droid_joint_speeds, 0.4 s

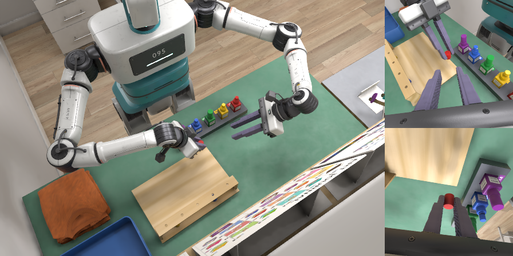R joints 83 36 -85 110 -84 66 157, 401 4 110, -5 49 -87, -100 -8 1, 20. L joints 83 42 -75 77 -50 92 -80, 458 115 195, -36 -65 -67, -88 48 0, 33. Torso joints 386. Base. Camera 836 -251 1178, -42 22 -88, 51 86 -3

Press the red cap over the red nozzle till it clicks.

[0.08, -0.81, 0.05, -0.37, 0.11, 0.09, -0.08, 1.00, 0.00, 0.00, 0.00, 0.00, 0.00, 0.00, 0.00, 0.74, 0.000, 0.000, 0.000, 0.000]
